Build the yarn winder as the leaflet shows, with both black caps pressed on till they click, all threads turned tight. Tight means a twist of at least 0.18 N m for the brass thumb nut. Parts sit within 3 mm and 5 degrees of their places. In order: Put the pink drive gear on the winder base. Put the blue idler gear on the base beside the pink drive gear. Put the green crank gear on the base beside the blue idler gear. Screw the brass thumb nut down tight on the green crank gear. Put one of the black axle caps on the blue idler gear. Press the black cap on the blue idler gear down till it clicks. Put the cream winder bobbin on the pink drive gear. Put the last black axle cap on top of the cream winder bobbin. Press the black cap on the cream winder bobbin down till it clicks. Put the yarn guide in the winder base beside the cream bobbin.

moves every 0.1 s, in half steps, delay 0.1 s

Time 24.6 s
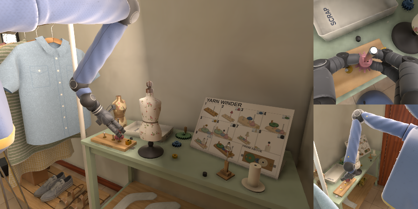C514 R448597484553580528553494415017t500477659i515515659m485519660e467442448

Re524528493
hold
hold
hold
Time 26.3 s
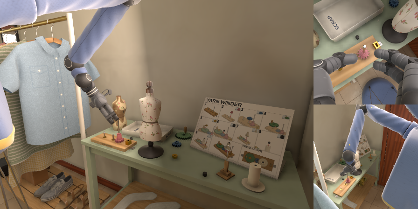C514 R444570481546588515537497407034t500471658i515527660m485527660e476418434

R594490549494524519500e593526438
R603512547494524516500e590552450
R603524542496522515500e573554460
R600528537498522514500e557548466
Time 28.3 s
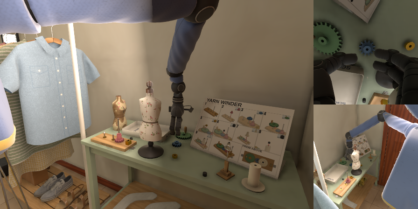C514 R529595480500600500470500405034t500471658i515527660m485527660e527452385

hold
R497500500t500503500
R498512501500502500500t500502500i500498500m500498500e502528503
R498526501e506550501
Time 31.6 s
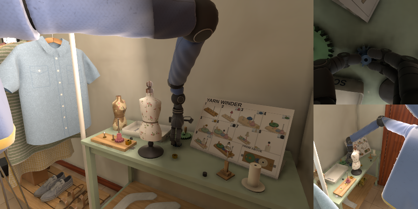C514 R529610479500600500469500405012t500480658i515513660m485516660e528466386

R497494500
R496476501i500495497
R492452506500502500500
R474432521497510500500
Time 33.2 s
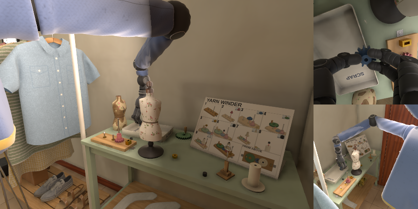C514 R475588503499600495423496437011t500480658i515512660m485516660e511460413

R392490518500526500500e457494550
R393492505502526499500e470512537
R394496490502526499500e484520522
R397500470504526499500e493518510
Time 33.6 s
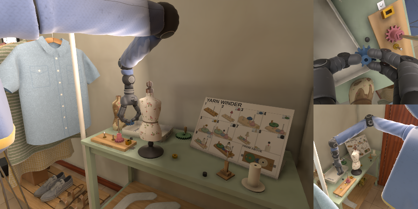C514 R453587504500600496412498452011t500480658i515512660m485516660e504459421

R407506453504524499500
R426508445504520499500
R445512444504518499500
R469518456503512500500
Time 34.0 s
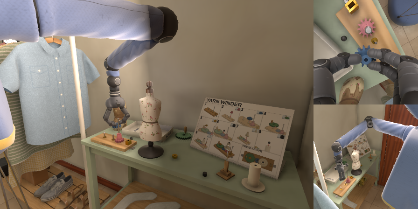C514 R437589494501600500406500467011t500480658i515512660m485516660e505463421

R483524473500506500500
R492518489500502500500t500505498i500494496
R495504496t500503499i500495497m500494497
hold
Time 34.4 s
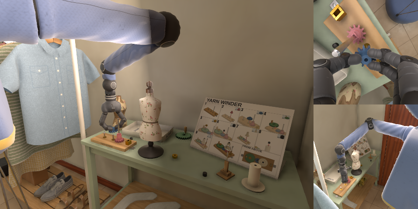C514 R436592490501600500405501470011t500480658i515512660m485515660e506466420

hold
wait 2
R498498501
R500498500
hold
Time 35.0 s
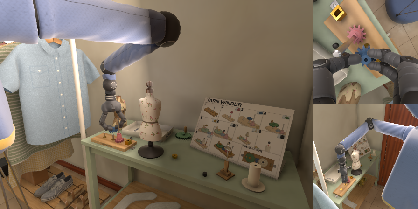C514 R436592490500600500405501469012t500480658i515512660m485515660e506466419

hold
hold
R497498500500498500500
R496500498498492501500
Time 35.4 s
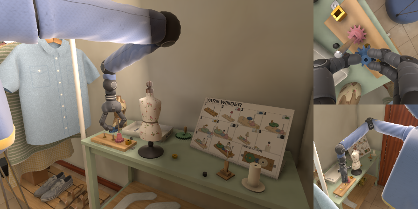C514 R436592490500600500405500469012t500480658i515512660m485515660e506466419

R497502495500488503500
R497504495500486503500
R497504495500486503500
R497504495500486503500
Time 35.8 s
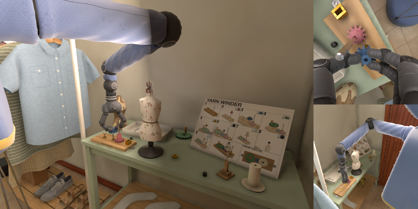C514 R436593489498600500408498460012t500480658i515512660m485515660e507467419

R498504494500486503500
R498504494500486503500
R498504497500490503500e504498499
R497506500
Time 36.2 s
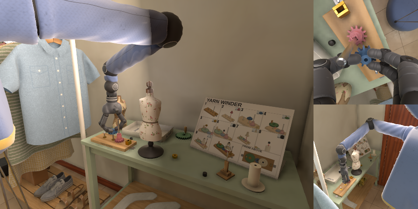C514 R436595488496600499413496452012t500480658i515512660m485515660e508467418

R496506501
R497508500
R497508500
R497510500
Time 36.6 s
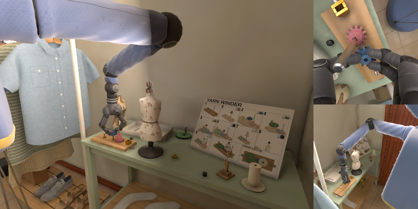C514 R435597488496600499413496451012t500480658i515512660m485515660e508468418

R497510500
R497508500
R497508500
R497508500
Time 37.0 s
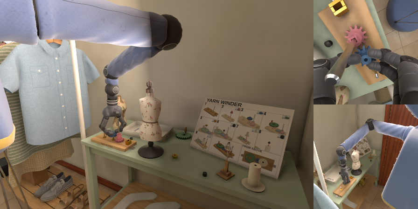C514 R435599488496600499413496451012t500480658i515512660m485515660e507469418

R497508500
R497508500
R497510500
R497510500
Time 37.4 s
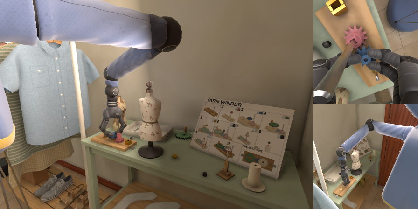C514 R435601488496600499413496451012t500479658i515512660m485515660e507471418

R497510500
R497508500
R497508500
R497508500
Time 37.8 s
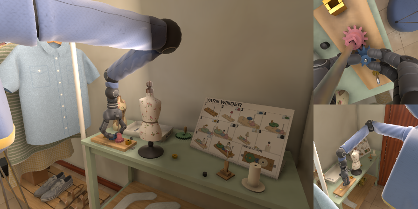C514 R435603488496600499413496451012t500479658i515512660m485515660e507472418

R497506500
R497502500
Rt500504500i500495497m500494496
hold
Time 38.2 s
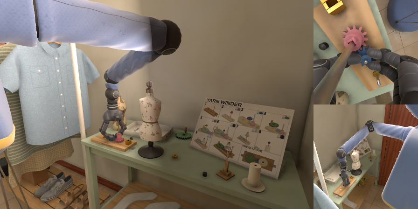C514 R435605488496600499413496451012t500479658i515512660m485515660e507474419

Rt500505499m500493495
Rt500502500i500497499m500497498
Rt500500499i500499500m500500501
Rt500498500i500502500m500502500
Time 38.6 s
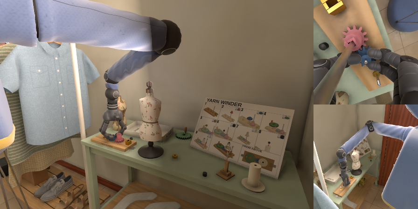C514 R435605488496600499413496451012t500479658i515512660m485515660e507474419

Rt500497500i500503500m500503500
R498488501t500496500i500505500m500504500
R500466503500498500500t500492501i500512500m500509500
R507444517497492500500
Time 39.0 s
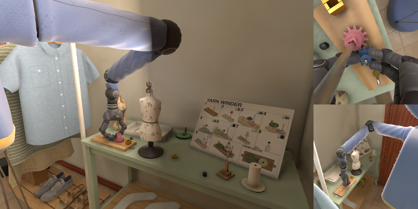C514 R436602488496600499413496451021t500475658i515517660m485520660e507472418

R522434541496482498500t500498500
R538442564496472498500t500501500e476446525
R552460576496466498500e470454531
R565476574497464500500e471470528
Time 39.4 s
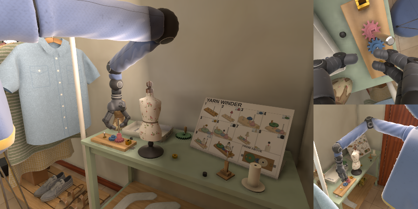C514 R443591500497600495423495436030t500472658i515525660m485525660e503462423

R578486565499464498500e480478520
R587498543500464500500e492486506
R596494527502464499500
R599496511504462499500
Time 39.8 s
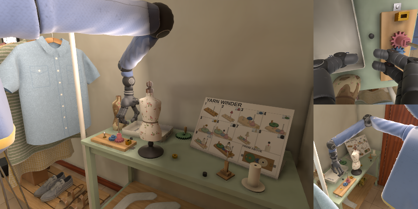C514 R462589510498600494443493418030t500473658i515525660m485525660e501456424

R599498501504462499500
R604498497504464499500
R603498496504464499500
R604496494503464498500
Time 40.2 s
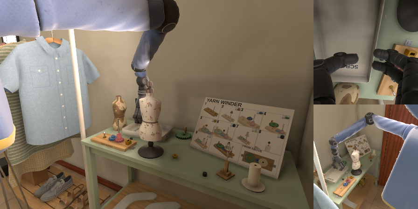C514 R484589510498600496467496406030t500473658i515525660m485525660e506453418

R604498497503462498500
R600498499502462499500e506492491
R603498500502464499500
R602496501504464499500e512514489
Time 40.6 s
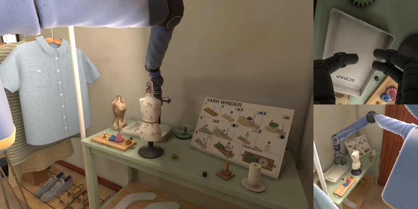C514 R506590510499600497494497400030t500473658i515525660m485525660e508450415

R600498499504464499500e515526487
R602500498503462498500e515540490
R602498498503462498500e509540496
R594502497502466499500e508542497
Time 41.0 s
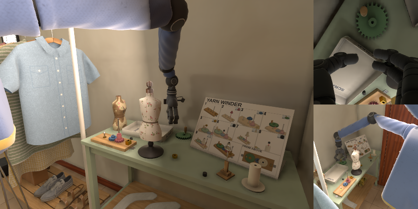C514 R526590510500600499518499402030t500473658i515525660m485525660e511454412

R583504499502470499500e501536504
R559512500502478499500e497538510
R532522500500488497500e498546511
R509522499500496497500e496546508
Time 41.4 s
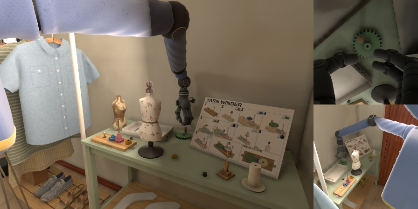C514 R542592510499600500537500407030t500473658i515525660m485525660e512460412

R499512498
hold
hold
hold
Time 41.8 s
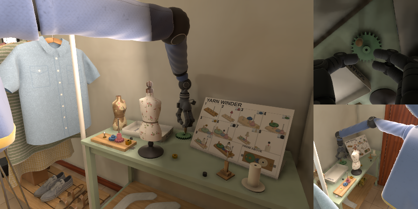C514 R543595509500600500538500407030t500473658i515525660m485525660e512465412

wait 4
R496512501
R497528502
R497542502
R498544501
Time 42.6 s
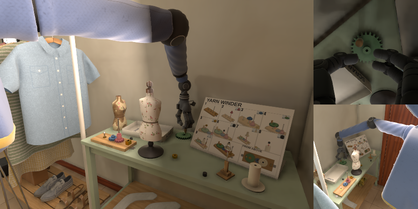C514 R542598510500600500538500407030t500473658i515525660m485525660e512467413

R497542500
R498536497
R497526500
R497520500
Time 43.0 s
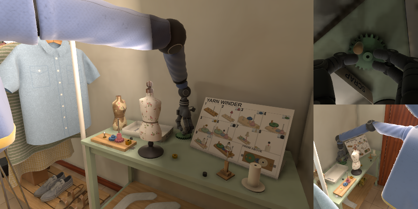C514 R543607510500600500538500407030t500473658i515525660m485525660e510473415

R497510500
hold
hold
Rt500505500i500497500m500496500
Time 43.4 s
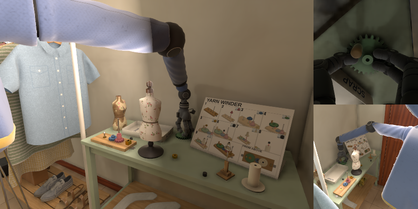C514 R543610510500600500538500407030t500473658i515525660m485525660e509476415

Rt500506500i500496500
hold
Ri500496501m500496501
Rt500502501i500496501m500496501
Ri500496501m500496501
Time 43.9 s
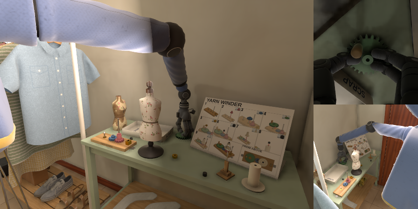C514 R543610510500600500538500407018t500479659i515519660m485520660e509476415

Rt500503500i500495500m500495500
Rt500504500i500495500m500501500
Rt500499500i500495500m500501500
Rt500499500i500500499m500499500
Rt500502498i500498498m500495498
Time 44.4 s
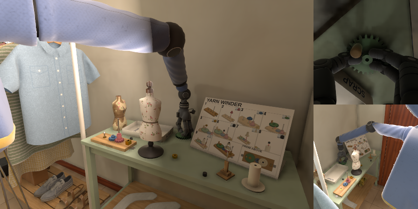C514 R543610510500600500538500407014t500480659i515515660m485519660e509476415

Rt500507496i500496497m500493497
Rt500510495i500494497m500492497
hold
Ri500494498m500492497
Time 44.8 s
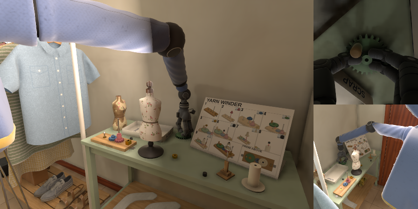C514 R543610510500600500538500407012t500481658i515514659m485517659e509476415

hold
hold
R496474498
R489446495501500502500
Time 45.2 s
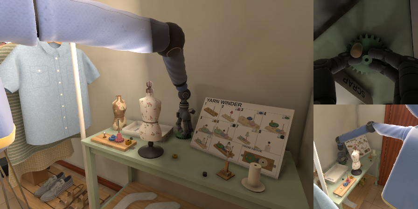C514 R542609510500600499538499407012t500482658i515515660m485517660e510475415

R473422487502502503500
R450416479501504504500
R421426483501504504500
R399448493500506503500
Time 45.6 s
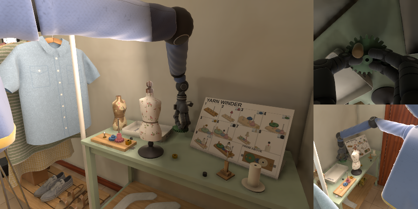C514 R536595507499600501536501407011t500482657i515515660m485518660e515465409

R387470500498506501500
R384482502498506501500
R382492503498506501500
R382494503497506500500
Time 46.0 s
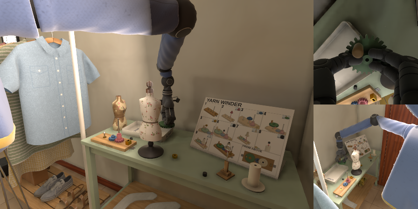C514 R510589507499600501531501405011t500482657i515515660m485518660e516460406

R382496503497506500500
R385498504497506500500e474502536
R383498505496506498500e469504542
R383496508496504498500t500507497i500493496m500491495e463508548
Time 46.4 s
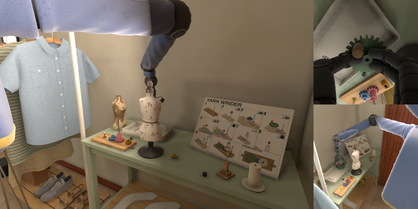C514 R489589508500600499528499404011t500482657i515515660m485518660e513460410

R385496508496504498500
R385496508497506500500
R385496504496506501500
R385492501497506500500e457504546
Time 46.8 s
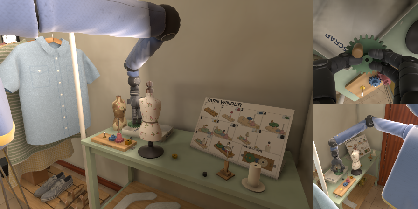C514 R462589509501600497523496403011t500482657i515515660m485517660e504461422

R386492495499506498500e451478548
R385494487500506500500e454478543
R385490477501506502500e468494530
R394498465502506503500e481514518
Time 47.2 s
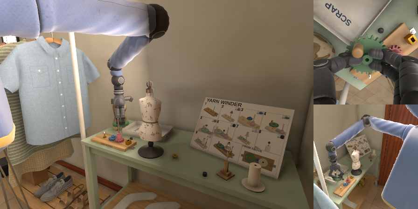C514 R441588508502600496519496402011t500482657i515514660m485517660e496457429

R407500459504504502500e490514510
R424504459504504502500
R444512466
R465518478501502502500
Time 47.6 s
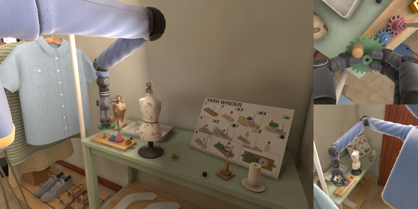C514 R422590499501600499516499401011t500482657i515514660m485517660e493460432

R482514488501500502500
hold
hold
R498498501
